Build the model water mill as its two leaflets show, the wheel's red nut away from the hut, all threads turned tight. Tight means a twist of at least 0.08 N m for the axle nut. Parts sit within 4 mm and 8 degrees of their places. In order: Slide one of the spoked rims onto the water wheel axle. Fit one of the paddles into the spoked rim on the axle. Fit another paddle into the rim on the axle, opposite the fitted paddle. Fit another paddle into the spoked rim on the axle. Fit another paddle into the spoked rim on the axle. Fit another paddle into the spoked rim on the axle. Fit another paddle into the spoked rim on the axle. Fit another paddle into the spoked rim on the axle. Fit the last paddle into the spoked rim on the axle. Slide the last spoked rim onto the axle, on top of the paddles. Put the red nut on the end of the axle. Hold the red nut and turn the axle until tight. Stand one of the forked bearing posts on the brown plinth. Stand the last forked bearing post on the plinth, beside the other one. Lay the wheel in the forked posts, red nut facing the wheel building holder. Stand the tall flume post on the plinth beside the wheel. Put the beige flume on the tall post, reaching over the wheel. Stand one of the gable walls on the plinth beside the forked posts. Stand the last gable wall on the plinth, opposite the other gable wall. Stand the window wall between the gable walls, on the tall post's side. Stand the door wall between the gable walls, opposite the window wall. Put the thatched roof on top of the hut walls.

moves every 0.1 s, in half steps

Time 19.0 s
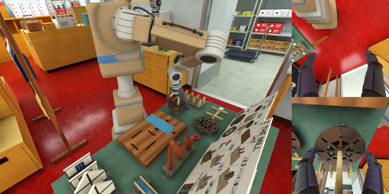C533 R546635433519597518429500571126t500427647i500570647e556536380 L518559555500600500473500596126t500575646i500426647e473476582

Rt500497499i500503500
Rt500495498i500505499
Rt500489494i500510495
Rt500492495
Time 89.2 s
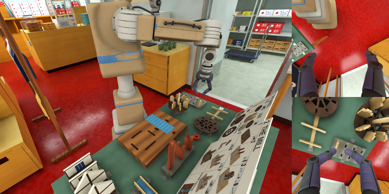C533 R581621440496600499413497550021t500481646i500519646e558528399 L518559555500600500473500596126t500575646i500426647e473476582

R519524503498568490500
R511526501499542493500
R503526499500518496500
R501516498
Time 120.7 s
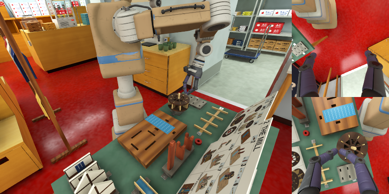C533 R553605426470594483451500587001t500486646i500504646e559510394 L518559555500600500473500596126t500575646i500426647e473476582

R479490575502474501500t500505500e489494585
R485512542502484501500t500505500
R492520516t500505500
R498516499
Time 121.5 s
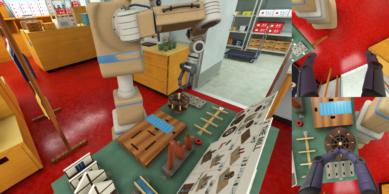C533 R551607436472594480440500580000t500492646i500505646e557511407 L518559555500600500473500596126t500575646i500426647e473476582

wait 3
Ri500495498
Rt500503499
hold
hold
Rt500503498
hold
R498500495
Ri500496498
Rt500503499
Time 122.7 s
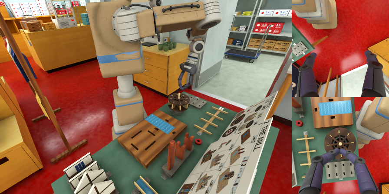C533 R551607436472594480440500580000t500491646i500504646e557511407 L518559555500600500473500596126t500575646i500426647e473476582

hold
hold
R504494471500502500500t500500499i500499499
R513490441500504500500t500490500i500511501
R521492405500508500500t500479500i500524501
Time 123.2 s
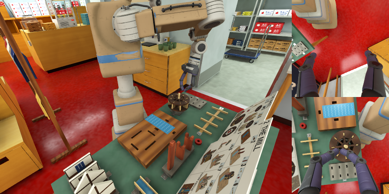C533 R553607429472594481442500581008t500485646i500510647e558510401 L518559555500600500473500596126t500575646i500426647e473476582

R524498382500512500500t500478500i500527500
R521508371500516500500i500519500
R516518371499520502500t500494500
R513532373499524502500i500503500e485514404
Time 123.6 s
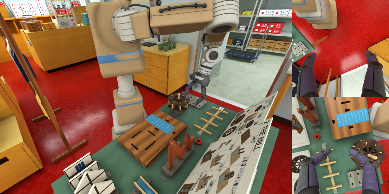C533 R557609402469594485453499588049t500467646i500532647e558510378 L518559554500600500473500596126t500575646i500426647e473476582

R511544377498526499500
R509556380498526499500t500501500e478540421
R510564386498524499500e476556433
R510570399498520499500e477558454
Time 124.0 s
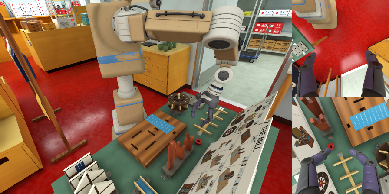C533 R559622377466594490470499595049t500467646i500532647e553518361 L518559554500600500473500596126t500575646i500426647e473476582

R509570419499514497500e484558474
R506558454499508497500e490554493
R502544483
R498524499
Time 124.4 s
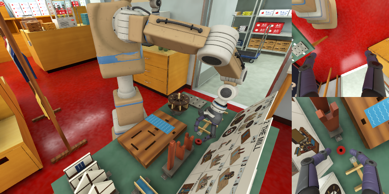C533 R560634369466594491475500597049t500467646i500532647e550529357 L519559554500600500473500596126t500575646i500426647e473476582

R498508504
hold
R497498501
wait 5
R498496504
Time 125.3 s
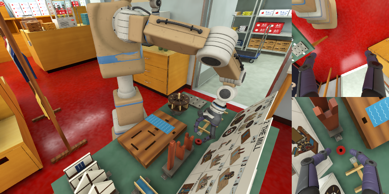C533 R560635369467594491475500597049t500467646i500532647e550530358 L519559554500600500473500596126t500575646i500426647e473476582

hold
hold
hold
R496512503500504500500
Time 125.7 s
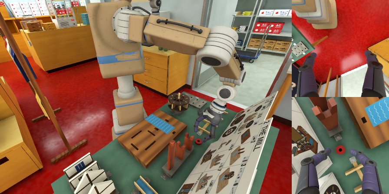C533 R560635369467594491475500597049t500467646i500532647e550530358 L519559554500600500473500596126t500575646i500426647e473476582

R498526504500508500500
R498534504501508498500
R497534501499506497500
R497534501
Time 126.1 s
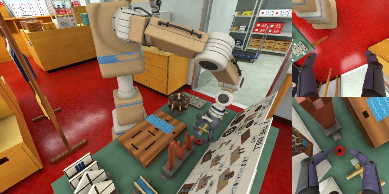C533 R560642370466594493480500598049t500467646i500532647e550535360 L519559554500600500473500596126t500575646i500426647e473476582

R498530499500502500500t500505500i500494500
R500516500
R498504499t500505500i500494500
R498500499t500505500i500495500
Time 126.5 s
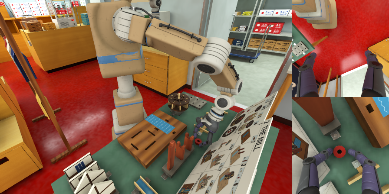C533 R560646370466594494481500598040t500472646i500529647e550538363 L518559554500600500473500596126t500575646i500426647e473476582

Rt500505500i500495500
Rt500505500i500494500
Rt500505500
Rt500505500i500494500
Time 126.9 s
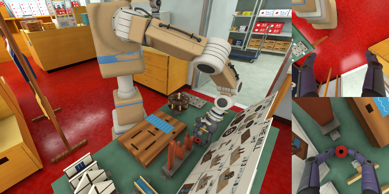C533 R560646370466594494480499598032t500478646i500526647e550538363 L518559554500600500473500596126t500575646i500426647e473476582

Rt500505500i500494500
Rt500503499i500493498
Rt500509496i500483494
Rt500514494i500475491
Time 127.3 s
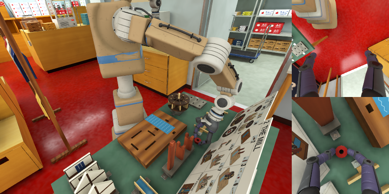C533 R560646370466594494481500598028t500480646i500524646e550538363 L518559554500600500473500596126t500575646i500426647e473476582

Rt500515494i500475491
Rt500515494
R498496499
R498484499
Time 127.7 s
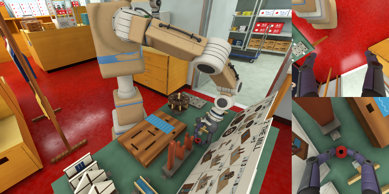C533 R560646370466594493481500598026t500481645i500523646e550538363 L518559554500600500473500596126t500575646i500426647e473476582

R497470501t500513495i500480493
R496456507t500508498i500487497
R495446518t500506498i500490497
R492436545500496500500
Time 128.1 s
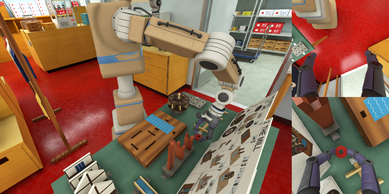C533 R560638372467594493481500598027t500480646i500524646e550532359 L519559554500600500473500596126t500575646i500426647e473476582

R489428576500494500500t500509497i500487496
R488426600500490500500t500511496i500484495e522460536
R485430610500488500500t500512495i500482494e529464556
R481432612499484502500t500514495i500480493e528462571
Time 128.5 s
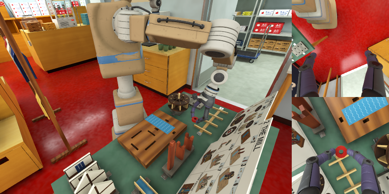C533 R559624391468594491474500597027t500480645i500523646e554524364 L519559554500600500473500596126t500575646i500426647e473476582

R481434610499480502500t500515494i500477492e528458585
R478434610500476500500t500516494i500476491e525448594
R476436610500474500500e517448601
R475440611501472503500e507446612
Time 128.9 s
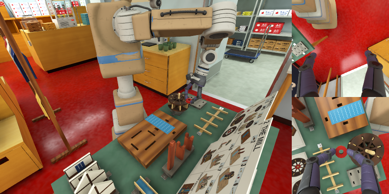C533 R555610414471595485458501591026t500481645i500523646e559514383 L519559554500600500473500596126t500575646i500426647e473476582

R474448609501470503500e496454620
R476468596501472503500e491476608
R480490577501478503500t500513495i500480493e486502590
R487512545t500511496i500482494
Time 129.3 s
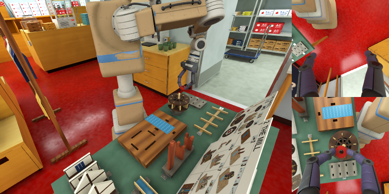C533 R551604434473594479441501581026t500481645i500523646e558508404 L518559555500600500473500596126t500575646i500426647e473476582

R494520515t500506498i500490497
R497516501
hold
R499500497t500507498
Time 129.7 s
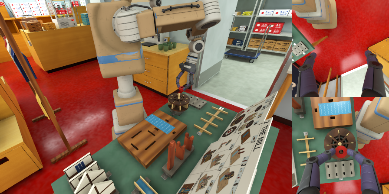C533 R550607437472594479441500581027t500480646i500524646e557511407 L519559554500600500473500596126t500575646i500426647e473476582

hold
R497500496
hold
hold
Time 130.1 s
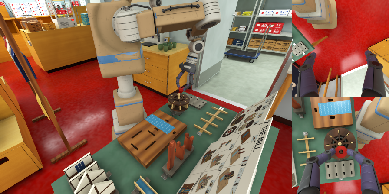C533 R550607437473594480441500581027t500480646i500524646e557511407 L518559555500600500473500596126t500575646i500426647e473476582

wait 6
R498498495
hold
hold
hold
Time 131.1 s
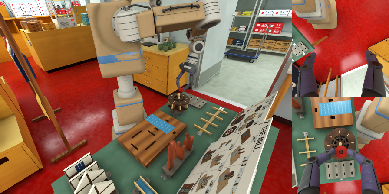C533 R551607436473594480441500581027t500480646i500524646e557511407 L518559555500600500473500596126t500575646i500426647e473476582

R487500486
R478504477
R478510477
R484514483
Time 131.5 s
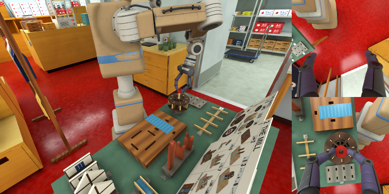C533 R547609433473594480441500581027t500480646i500524646e558512403 L518559555500600500473500596126t500575646i500426647e473476582

R493512492
R497508496
R498506499
R497506496
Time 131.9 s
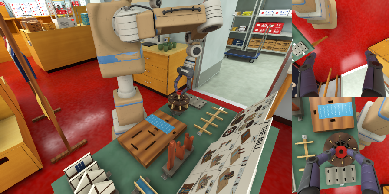C533 R547611432472594480441500581027t500480646i500524646e558514403 L518559555500600500473500596126t500575646i500426647e473476582

R497506496
R499508497
R499518497
R499526497
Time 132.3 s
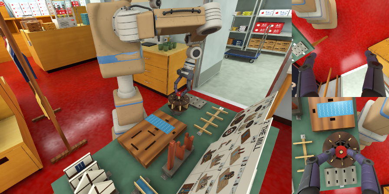C533 R547615432472594480441500581027t500480646i500524646e558516404 L518559555500600500473500596126t500575646i500426647e473476582

R497524496
R496516498
R498512499
R499508497
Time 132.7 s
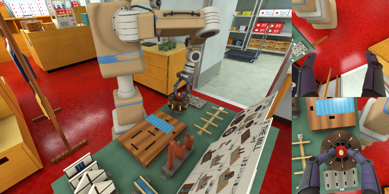C533 R547619432472594479441500581027t500480646i500524646e558519405 L518559555500600500473500596126t500575646i500426647e473476582

hold
R497500496t500509497i500489497
Rt500510496i500486496
Rt500512496i500484495
Rt500513495i500481494
Rt500514495i500479493
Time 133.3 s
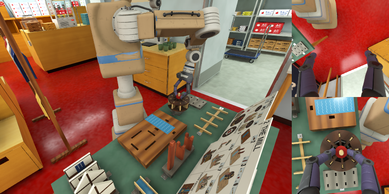C533 R547619432472594480441500581026t500480645i500523646e558519405 L518559555500600500473500596126t500575646i500426647e473476582

R497500496501502498500t500516494i500477492 L499498493t500495500i500506500
R498500495501520498500 L504508475500502500500t500488500i500512500
R498500495500540500500 L509520453498508499500t500488500i500511500
R498500495500550500500 L516534427491522495500t500490500i500511500
